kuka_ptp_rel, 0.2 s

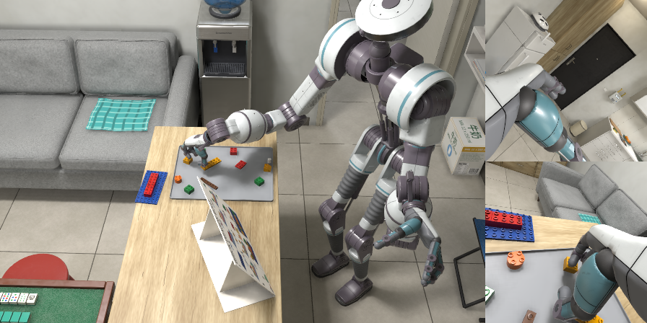R joints 23 24 -2 108 -11 -100 73, 609 -447 52, 6 1 -100, 30 -96 0, 26, tips 24 26 133, 25 90 135, 9 54 93. L joints 31 17 35 138 -11 -78 94, 542 621 524, 96 21 -16, 22 -98 0, 119, tips 21 14 152, 30 -130 154, 6 -130 154. Torso joints 519. Base. Camera 1315 1076 1616, -39 -62 -68, -85 53 0

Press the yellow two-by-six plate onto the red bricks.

R: PTP_REL {A1 -2.19, A2 -1.36, A3 0.42, A4 2.78, A5 -3.24, A6 -5.60, A7 3.40}
L: PTP_REL {A1 0.10, A2 0.07, A3 0.04, A4 0.01, A5 0.07, A6 -0.07, A7 0.00}
